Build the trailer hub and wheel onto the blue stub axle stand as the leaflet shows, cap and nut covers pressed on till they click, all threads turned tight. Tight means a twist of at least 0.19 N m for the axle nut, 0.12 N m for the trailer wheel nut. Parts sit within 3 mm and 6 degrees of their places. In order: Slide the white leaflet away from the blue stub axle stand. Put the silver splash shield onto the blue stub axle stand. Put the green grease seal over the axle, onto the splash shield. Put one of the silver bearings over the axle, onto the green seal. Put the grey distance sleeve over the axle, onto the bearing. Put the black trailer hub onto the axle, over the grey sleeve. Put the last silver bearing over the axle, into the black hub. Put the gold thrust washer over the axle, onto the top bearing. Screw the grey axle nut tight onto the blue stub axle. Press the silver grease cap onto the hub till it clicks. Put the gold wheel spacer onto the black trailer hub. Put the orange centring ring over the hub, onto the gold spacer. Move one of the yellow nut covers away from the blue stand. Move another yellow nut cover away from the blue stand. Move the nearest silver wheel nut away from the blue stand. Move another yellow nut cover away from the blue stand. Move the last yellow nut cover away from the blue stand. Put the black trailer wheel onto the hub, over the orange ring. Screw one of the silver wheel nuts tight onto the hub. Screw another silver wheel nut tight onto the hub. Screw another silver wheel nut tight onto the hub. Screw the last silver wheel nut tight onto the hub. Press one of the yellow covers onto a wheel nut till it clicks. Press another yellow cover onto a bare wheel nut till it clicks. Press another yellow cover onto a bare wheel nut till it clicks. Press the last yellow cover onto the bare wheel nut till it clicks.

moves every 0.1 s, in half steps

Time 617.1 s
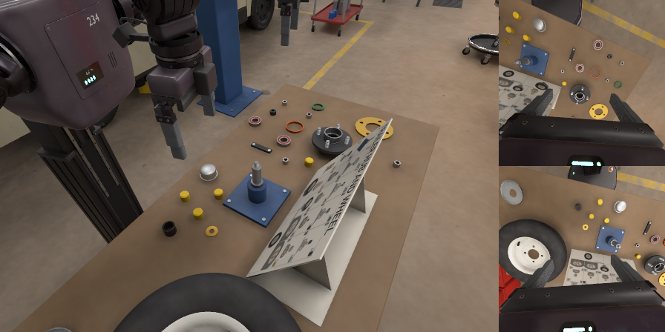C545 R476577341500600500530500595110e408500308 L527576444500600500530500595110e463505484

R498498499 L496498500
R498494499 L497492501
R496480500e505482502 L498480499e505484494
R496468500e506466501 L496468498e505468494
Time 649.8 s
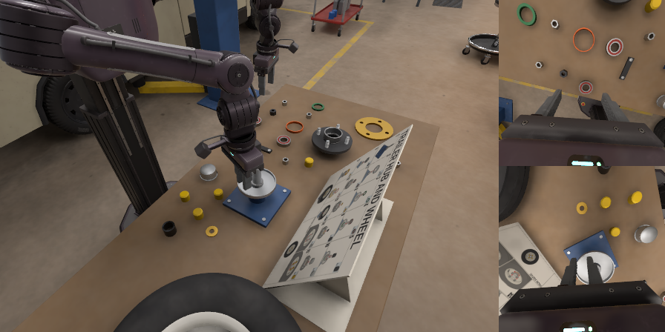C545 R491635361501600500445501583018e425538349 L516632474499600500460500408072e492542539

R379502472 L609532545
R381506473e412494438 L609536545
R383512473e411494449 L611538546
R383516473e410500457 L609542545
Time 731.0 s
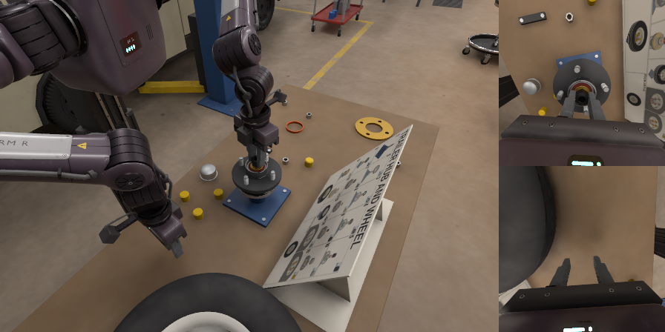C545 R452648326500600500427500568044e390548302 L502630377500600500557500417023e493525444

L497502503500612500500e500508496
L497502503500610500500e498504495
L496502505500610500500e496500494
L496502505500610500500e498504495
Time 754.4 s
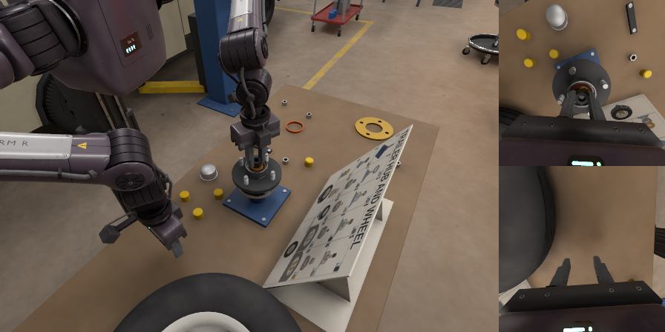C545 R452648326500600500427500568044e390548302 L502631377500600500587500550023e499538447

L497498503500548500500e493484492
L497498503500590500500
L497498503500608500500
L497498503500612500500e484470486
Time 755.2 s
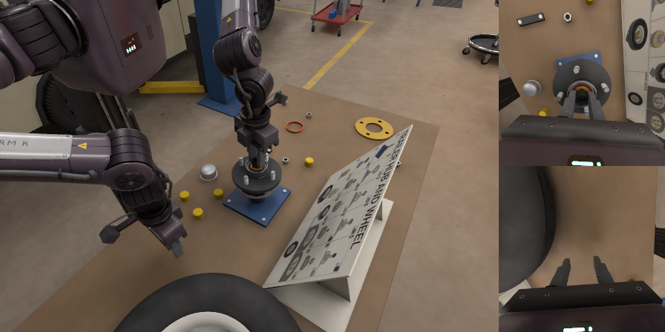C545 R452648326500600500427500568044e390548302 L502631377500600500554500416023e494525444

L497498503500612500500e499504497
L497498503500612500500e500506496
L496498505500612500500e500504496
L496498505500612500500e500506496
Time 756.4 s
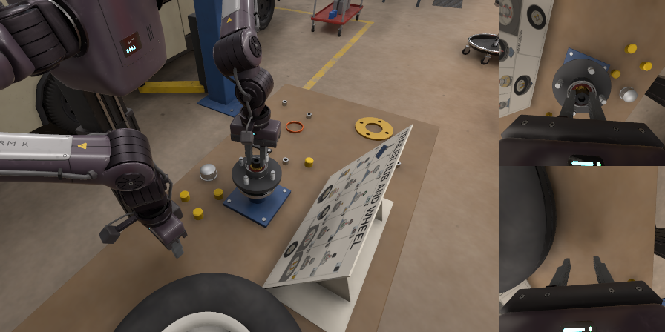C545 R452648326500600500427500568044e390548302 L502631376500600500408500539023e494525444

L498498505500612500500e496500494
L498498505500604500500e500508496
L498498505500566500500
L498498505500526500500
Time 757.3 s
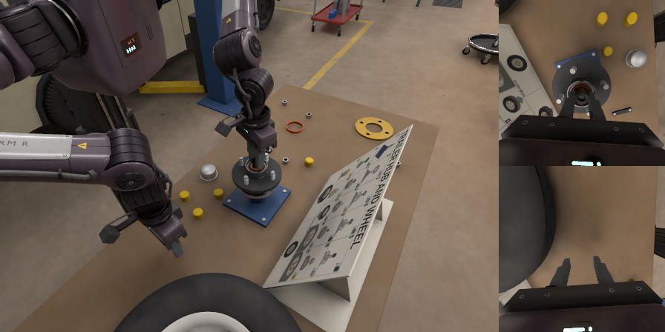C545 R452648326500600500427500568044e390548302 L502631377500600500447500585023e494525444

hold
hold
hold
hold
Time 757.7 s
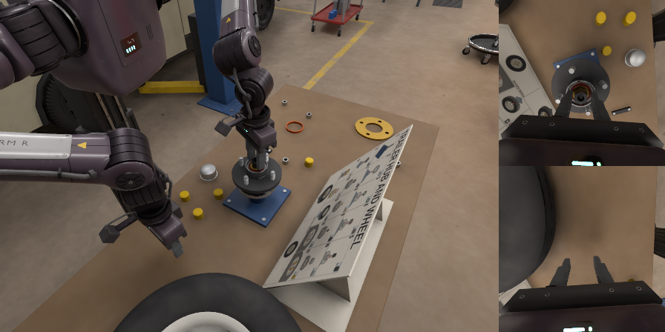C545 R452648326500600500427500568044e390548302 L502631377499600500447499585034e493525444

hold
R502486525500500500509 L499474502
R505474553500500500518 L500452504
R510474586 L507448519
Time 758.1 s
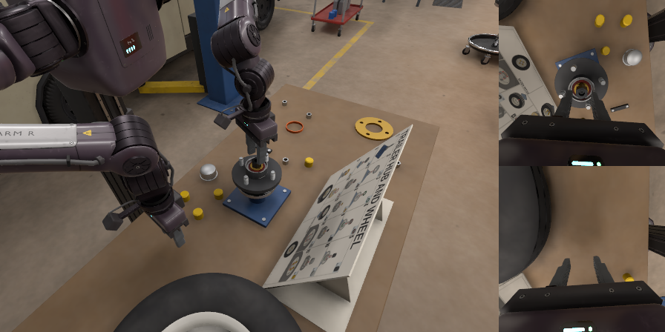C545 R453645334501600500427500568044e392547302 L502625377500600500447499585034e493522445

R515484612500500500525 L517458536
R518494626e617486509 L536470562
R519500629500500500509e634488523 L552482585
R517504628e637496536 L560492600
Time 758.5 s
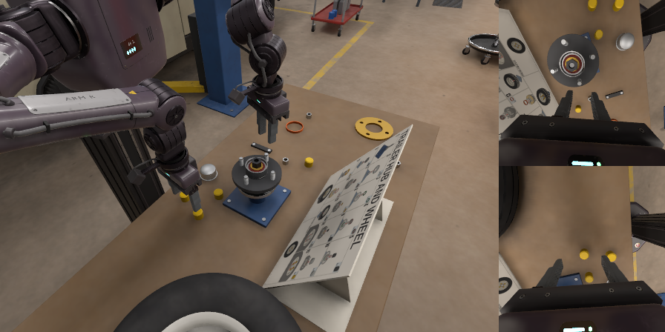C545 R457644360501600500427501568074e416544304 L511620392500600500447500585034e496516457

R515506627e636508553 L559498603e527492580
R513512627502500501500e633516569 L557504602e522500578
R513518622e623524582 L556512604
R515520617 L560510601
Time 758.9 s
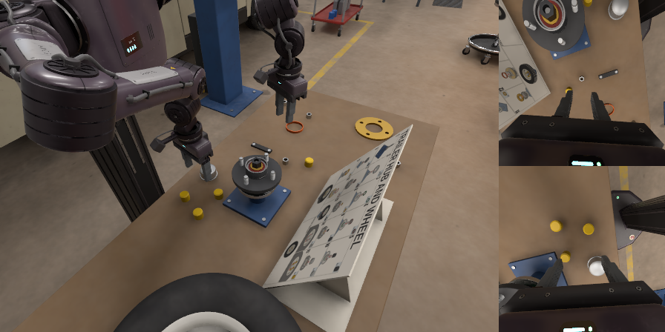C545 R461647387500600500427500568074e446547319 L524621414499600500447500585034e501515475

R513526607 L556516600e511514568
R508528576 L553522592e512526565
R503524543 L546528582
R499514517 L532528556
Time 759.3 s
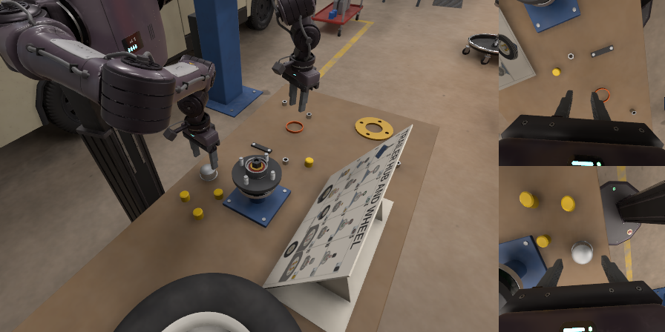C545 R463653402500600500427500568074e459554334 L536627434499600500447500585034e503518489

L515524529
R497500497 L504514511501500498500
hold
hold
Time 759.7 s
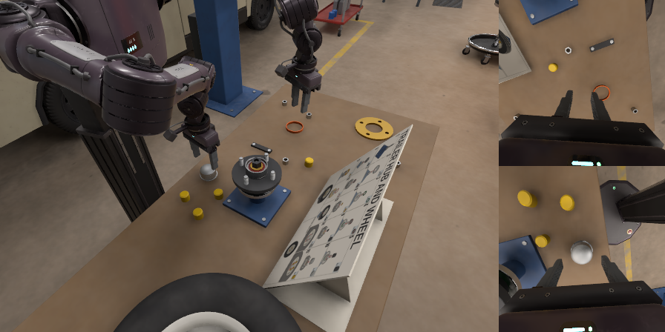C545 R463653402500600500427500568074e459555335 L537629436500600500447500585034e503520491

hold
hold
hold
L497498497
L495498496
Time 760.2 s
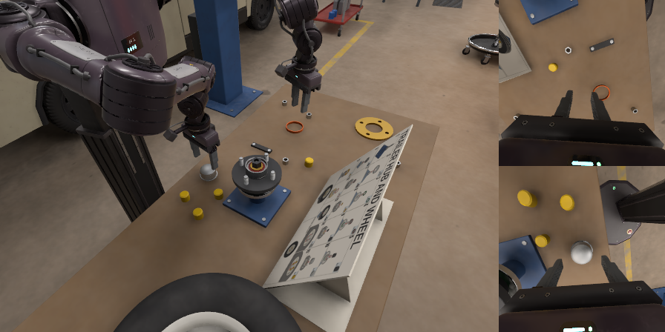C545 R463653402500600500427500568074e459555335 L537629436500600500447500585034e503520491

hold
hold
hold
R498522499
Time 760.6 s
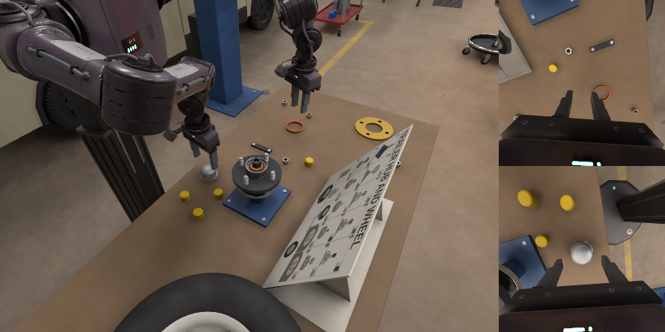C545 R463653402500600501427500568074e459555335 L537629435500600500447500585034e503520491

R500542500
R499546502 L498498499
R497542501
R497538501
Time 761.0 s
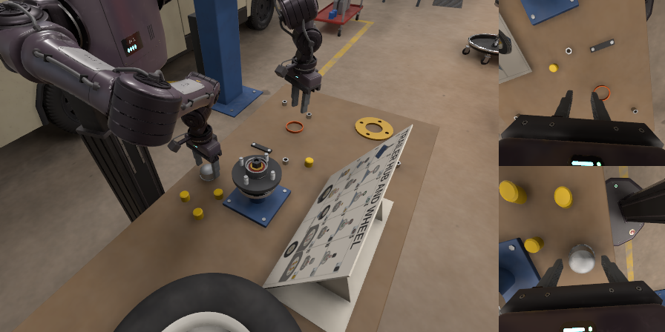C545 R463664402500600500427500568074e459561336 L537629435500600500447500585034e503520491

R498532499
R498518499e500506504
hold
hold
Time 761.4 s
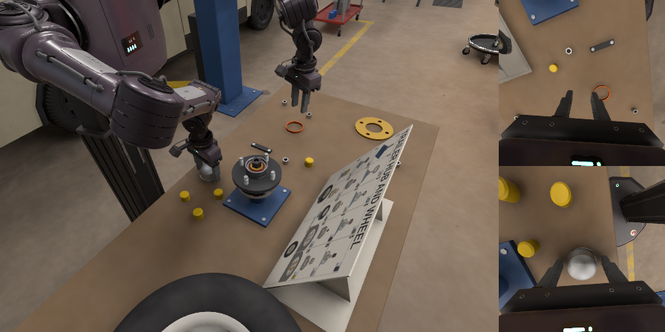C545 R463667402500600500426500568074e459563337 L537629435500600500447500585034e503520491

R497498501500502500464
hold
hold
R498500499
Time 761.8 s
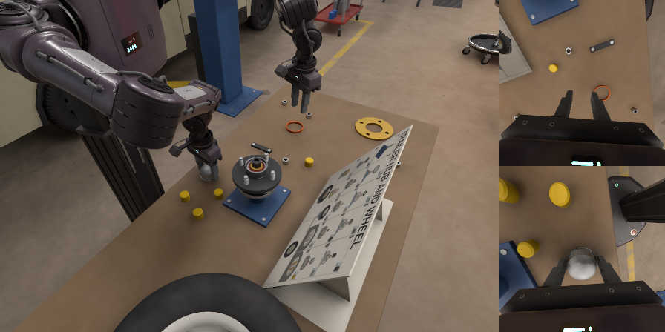C545 R463667402500600500427500568060e459563337 L537629435500600500447500585034e503520491

hold
hold
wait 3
R498474499
R500444500
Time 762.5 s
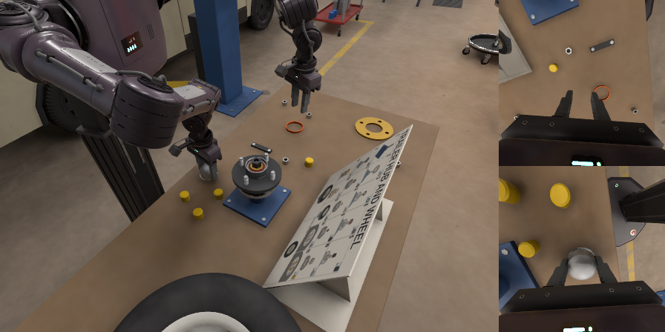C545 R463665402500600500427500568051e459562336 L537629435500600500447500585034e503520491

R503414497
R510392493e496430479
R523386484e492402483 Le502504496
R535390476e484392482
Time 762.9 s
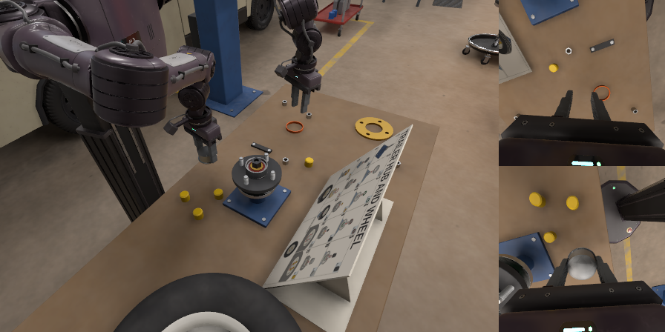C545 R465647401500600501427500568051e458547333 L537629435500600500447500585034e503520491

R548398467e471394481
R560408459e464416477
R572420451500500500500e463426485
R582434445e471438496
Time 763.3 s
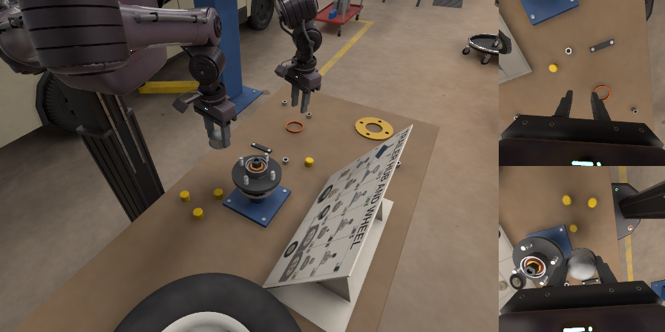C545 R479623391500600500427500568051e451527329 L537629435500600500447500585034e503520491

R588456441e483464499
R589476439e497488503
R575500450e508504506
R553520465e516514509
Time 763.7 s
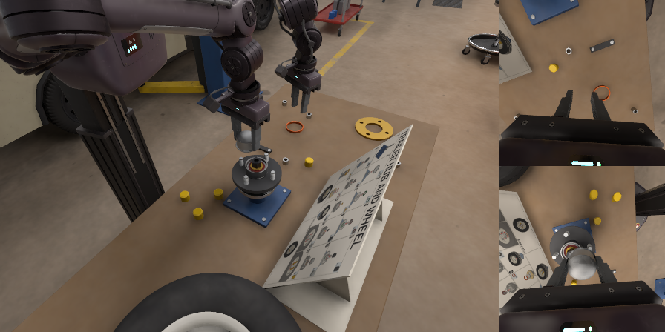C545 R498618379500600501427499568051e449522329 L537629435500600500447500585034e503520491

R526534481e516520507
R507536494e514520504
R498522499
hold
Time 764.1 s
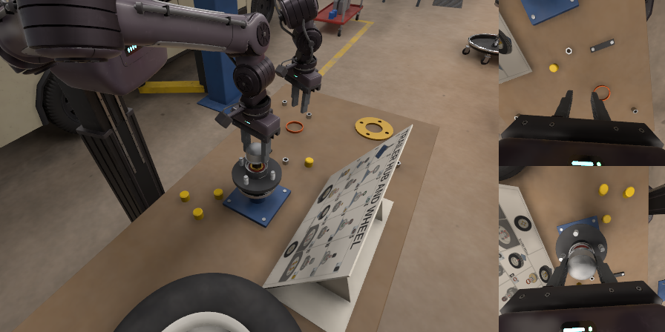C545 R502624376500600500427500568051e452525330 L537629435500600500447500585034e503520491

hold
hold
R499506502
R499514502
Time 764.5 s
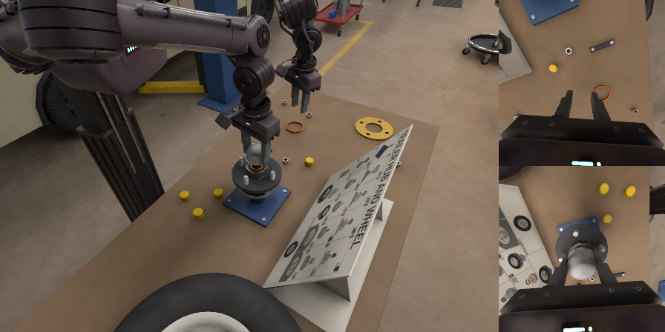C545 R502626377500600500427500568051e452526330 L537629435500600500447500585034e503520491

R497522501
R498524499
R498522499
R496516500
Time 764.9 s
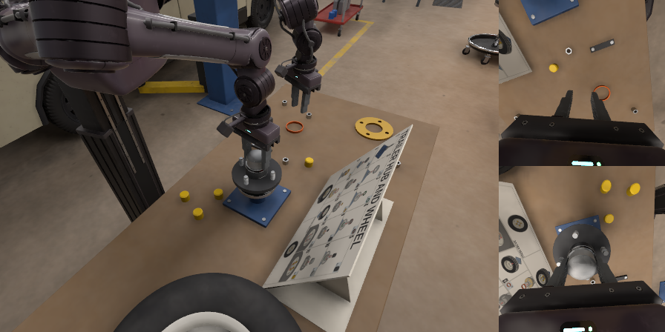C545 R502631377500600500427500568051e453529330 L537629435500600500447500585034e503520491

R496512500
R497510501
R497514501
R497518501
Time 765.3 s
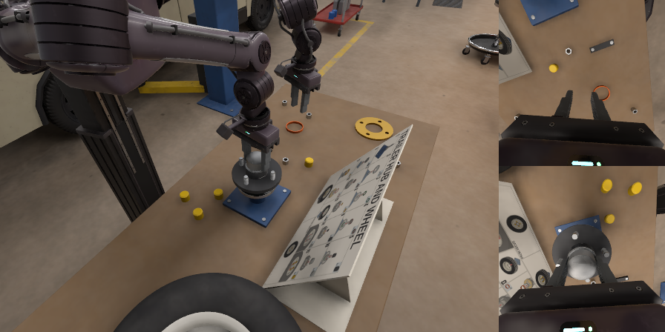C545 R502632376500600500427500568051e454530330 L537629435500600500447500585034e503520491

R497516501
hold
hold
R497504501
R497496501
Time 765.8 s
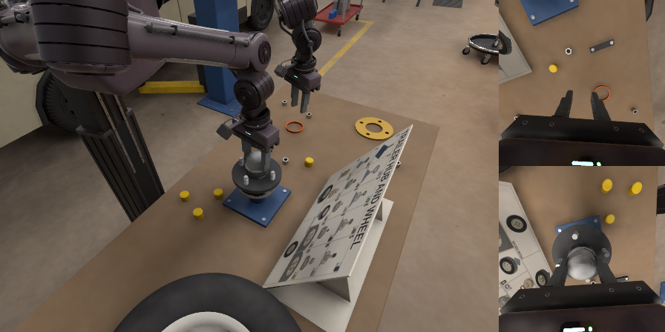C545 R502632376500600500427500568051e454530330 L537629435500600500447500585034e503520490

R497494501
hold
hold
hold
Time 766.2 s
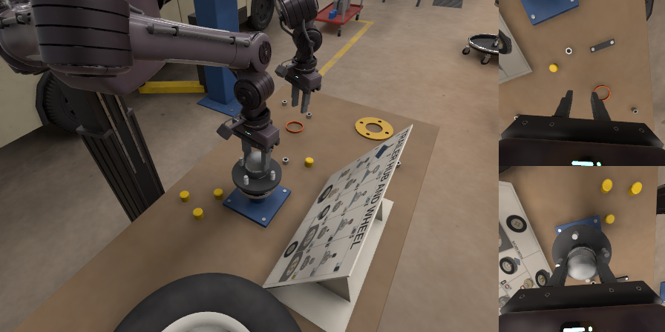C545 R502632376500600500427500568051e453530330 L537629435500600500447500585034e503520491

R497494501500500500513
hold
hold
hold
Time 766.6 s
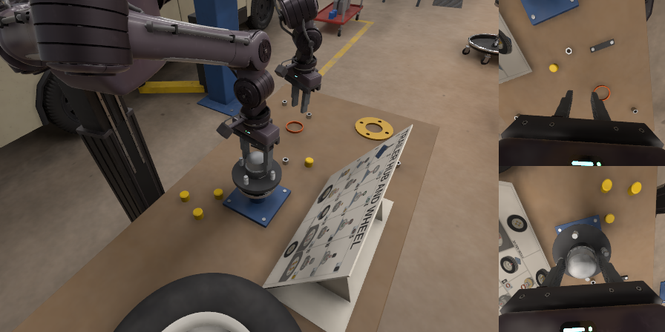C545 R502631377501600500427500568064e453529330 L537629435500600500447500585034e503520491

hold
hold
hold
hold
R496500500
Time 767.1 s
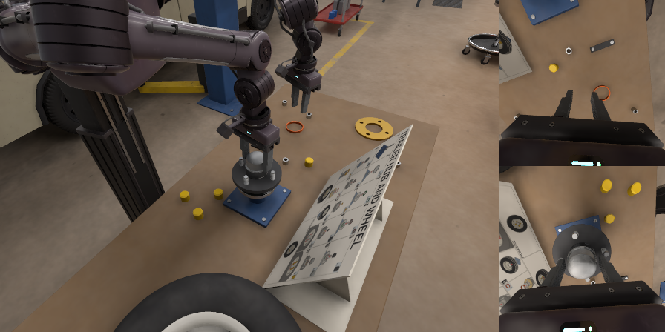C545 R502631376500600500427500568064e453530330 L537629435500600500447500585034e503520491

hold
hold
hold
R498480499
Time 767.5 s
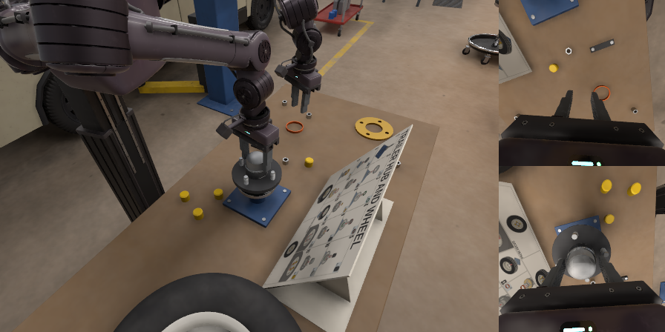C545 R502631376500600500427500568064e453530330 L537629435500600500447500585034e503520491

R498458499
R496442498e488468501
R493438497e485464500
R489452491500498500500
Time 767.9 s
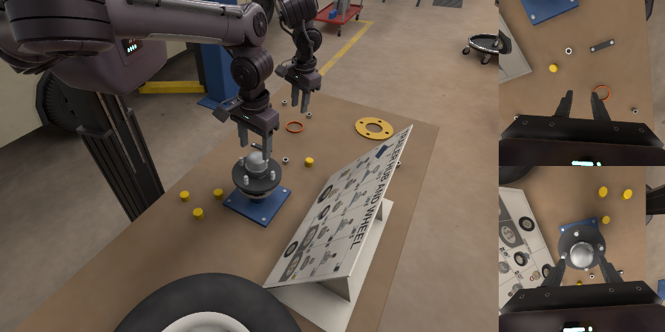C545 R501619376501600500427500568064e450523329 L537629435500600500447500585034e503520491

R487472485
hold
R497496497
hold
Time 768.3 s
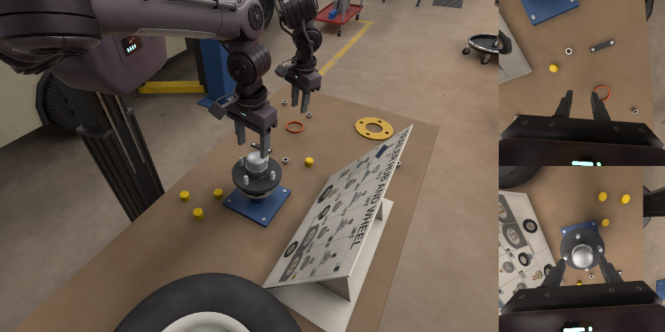C545 R500617374500600501427500568064e447522327 L537629435500600500447500585034e503520491

R497498501
hold
B503504500
B509512500
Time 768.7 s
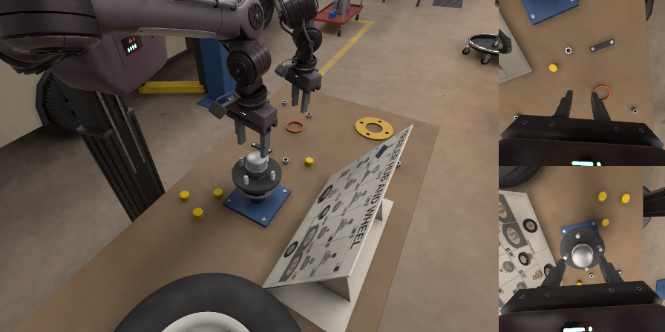C545 R500616374501600501427500568064e448522327 L538629436500600500447500585034e504520491

B516522500
B523530500
B528537501
B532543501
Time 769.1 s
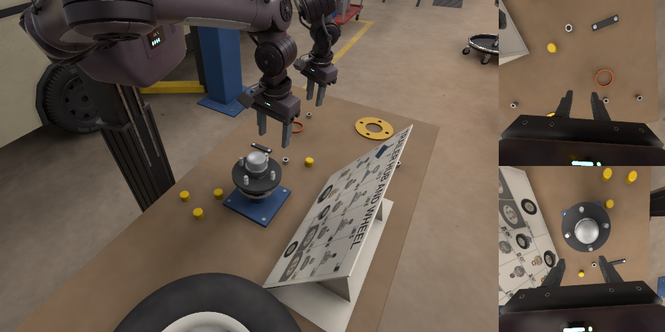C545 R516617385500600501426500568064e461522337 L553629446500600500447499585034e517520500

B535547500
B538550500
B539552500
B540553500
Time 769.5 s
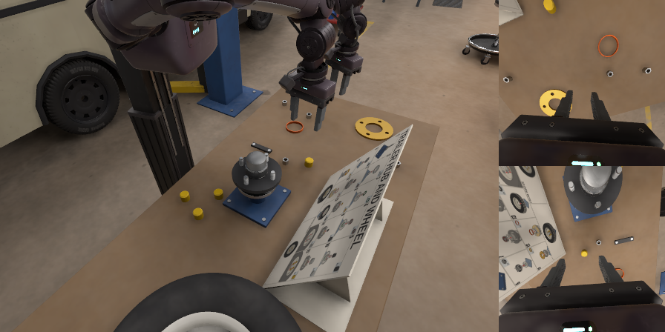C545 R539617400500600500426500568064e483522351 L576629462500600500447500585034e539520515

B539552501
B537549501
B534545500
B529539500
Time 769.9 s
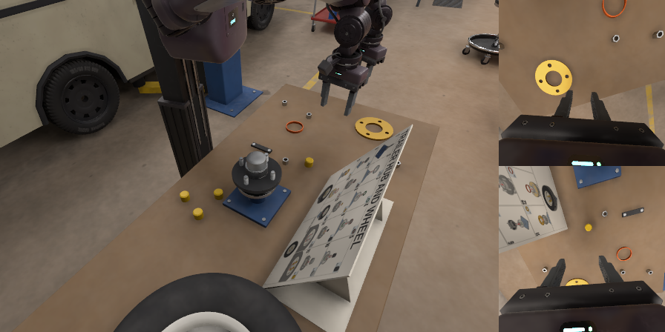C545 R561617416500600500426500568064e506522367 L598630477500600500447500585034e561520531

B524532500
B519525500
B513517500
B506508500
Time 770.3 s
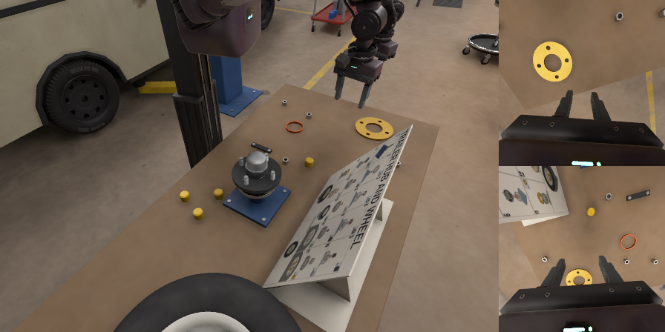C545 R571617423500600500426500568064e518521375 L608629484500600500447500585034e573520539

hold
hold
hold
hold
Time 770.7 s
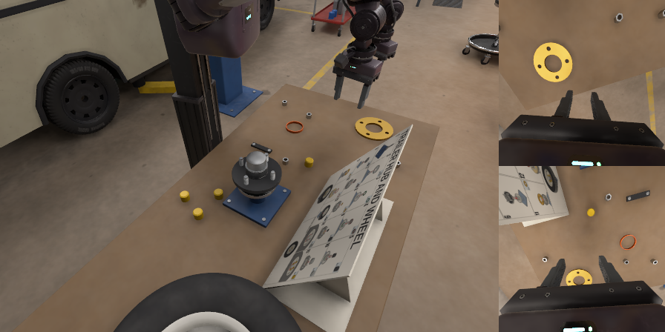C545 R570616422501600500426500568064e518521375 L607629483500600500447500585034e574520539

hold
hold
hold
hold
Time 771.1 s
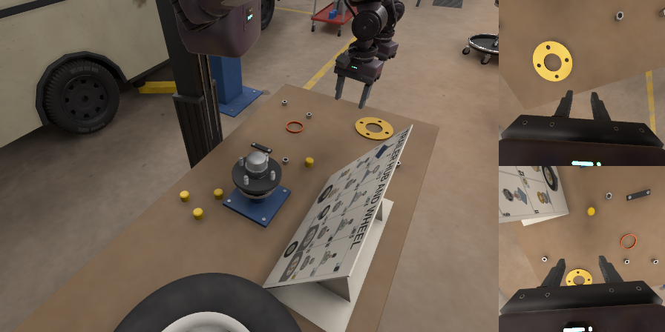C545 R571617422500600500426500568064e518522375 L608629484500600500447500585034e574520539

hold
R517498512500500500515 L509496504500478500516e508522506
R538502528500500500529 L522496510500450500530e510532511
R561526545 L536504516500424500500e515550511
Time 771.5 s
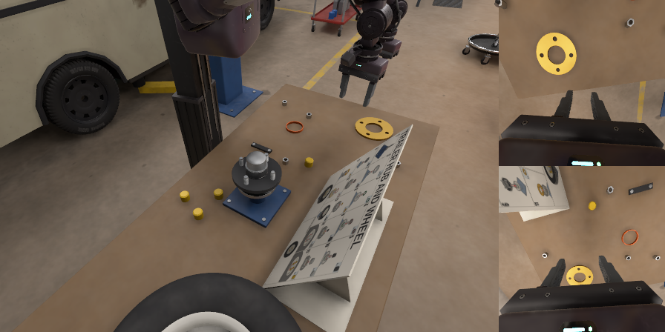C545 R576617426500600501426500568064e522522379 L611629485500600500427500569034e575523541

R576550554500498500534 L546508519500408500540e515554505
R578568555 L549512518500400500540
R572580550 L549516509501398498540
R562590543 L543522497501398498531
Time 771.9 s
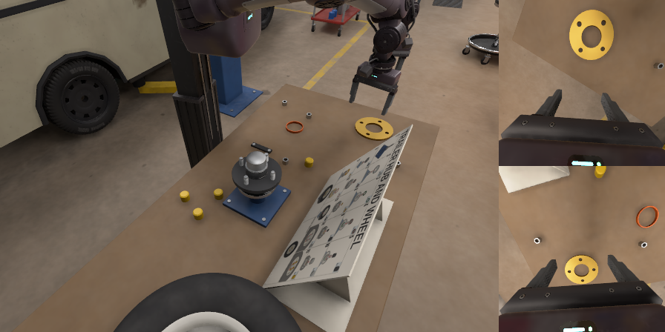C545 R594633438499600500426499567098e536532396 L623632488499600500400499499083e577533541

R552598536 L536526488500398500522
R539602526501498498500 L526530477500400500500
R525598518 L513534466501398498500
R512574508 L503536460501398498500
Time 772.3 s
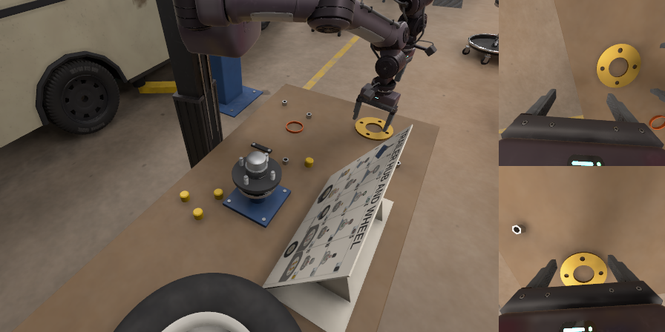C545 R601653443499600501425499567098e542548411 L628639483499600500423499436098e579543534

R502548501 L495534458501398498500
R496524498499500497500 L488534457501400498500
L485536460501400498500
L486538463501398498500
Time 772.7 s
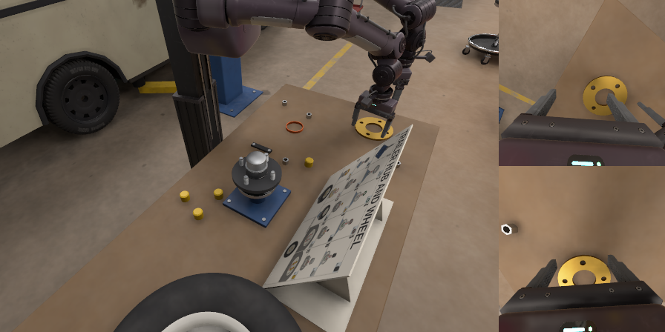C545 R602660444500600500425500566098e542553414 L626648473500600500499500400098e579553526

L486540467500398500500
L487542475498402499500
L490540482501412498500
R496498498 L492532490501432498500
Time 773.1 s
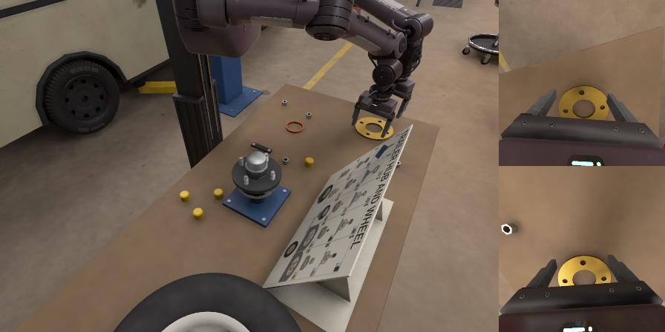C545 R602660444500600500425500566098e542553414 L625657468500600500559500419098e577563519

L494520495500456500500
L496508498500478500500
hold
hold
hold
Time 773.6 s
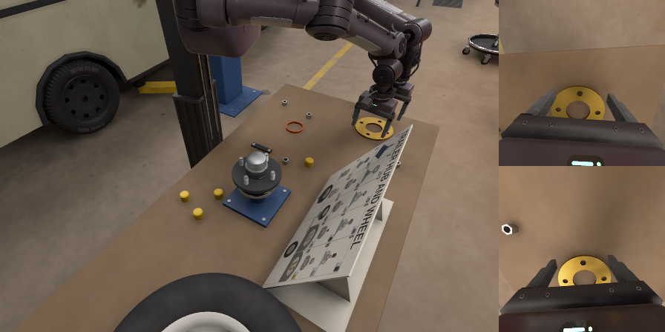C545 R602660444500600500425500566098e542553414 L625660468500600500574500433098e576565518

hold
L495498502
hold
L495496502
L495496502
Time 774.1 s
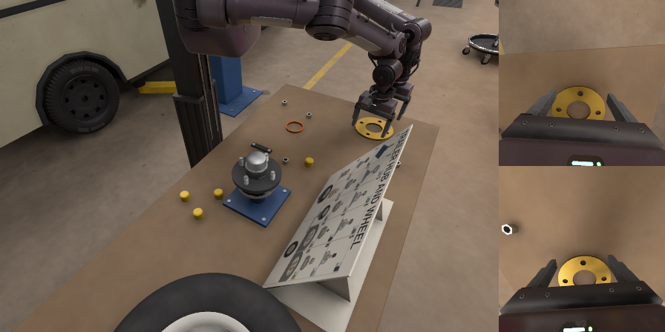C545 R602660444500600500425500566098e542553414 L625660468500600500574500433098e576565518

hold
R496496498
R496508500 L497510503
R498530504 L497530507
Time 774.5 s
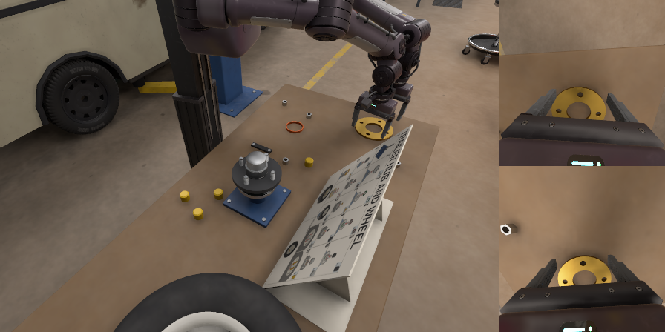C545 R602661444500600500425500566098e542554414 L625661468500600500574500433098e576566518

R498542505500502500500e498548528 L497542507
R498538504e497548527 L496540505
R497526501e496534523 L497524503
R496510498e495518511 L495508502
